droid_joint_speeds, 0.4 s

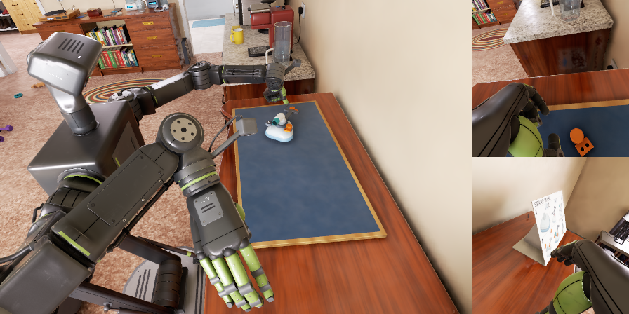R joints 149 59 -119 117 -107 115 -57, 424 -389 1217, 35 -14 -93, 14 -97 20, 96, tips 15 -12 123, 21 106 124, 4 106 125, -13 107 122, -28 104 102. L joints 89 43 -84 67 50 -102 136, 618 429 1005, 39 3 -92, 32 -94 10, 18, tips 17 -24 106, 17 -70 108, 6 -44 74, -10 -40 66, -21 -39 60. Torso joints 411. Base. Camera 422 -602 1619, -2 75 -66, 100 -4 -9

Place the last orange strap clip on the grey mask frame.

[0.00, 0.00, 0.00, 0.00, 0.00, 0.00, 0.00, 0.00, 0.000, 0.000, 0.000, 0.000, 0.000, 0.000, 0.000, 0.000, 0.000, 0.000, 0.000, 0.000, 0.000, 0.000, 0.000, 0.03, -0.43, 0.01, -0.63, -0.04, -0.12, 0.15, 0.81, 0.000, 0.000, 0.000, 0.000, 0.000, 0.000, 0.000, 0.000, 0.000, 0.000, 0.000, 0.000, 0.000, 0.000, 0.000, 0.000, 0.000, 0.000, 0.000]
